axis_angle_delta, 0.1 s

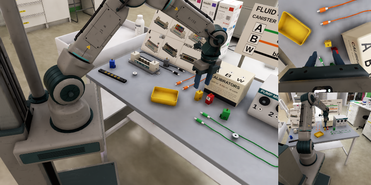R 624 31 107, 0 0 -100, 97 24 0, 52. Base. Camera 162 -617 637, 20 75 -62, 97 -23 4

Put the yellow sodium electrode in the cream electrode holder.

position: 1.3 1.3 -2.0; rotation: 0.01 -0.02 1.00 3.6
base: 0.0 0.0 0.0
